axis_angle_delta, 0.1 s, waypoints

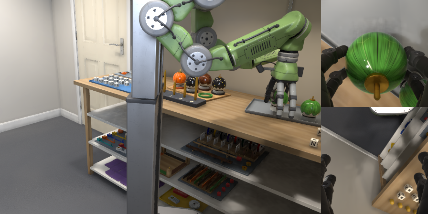R 351 -169 206, 0 0 -100, 0 100 0, 126, tips 18 -74 147, 18 74 147, -18 74 147, -18 -74 147. L 522 342 91, 0 0 -100, 94 35 0, 80, tips 19 50 147, 18 -46 146, -18 -45 147, -18 49 146. Base. Camera 50 -1043 478, -10 94 -33, 99 12 4

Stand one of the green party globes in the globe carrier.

right position: -0.1 0.1 0.0; rotation: 0.08 -1.00 -0.01 0.1
left position: -9.2 5.3 1.3; rotation: -0.01 0.02 -1.00 4.9; gripper: 6.6; thumb: 0.0 -0.8 0.0; index: 0.0 1.8 -0.1; middle: 0.0 1.7 -0.1; ring: 0.0 -2.1 -0.1
base: 0.0 0.0 0.0
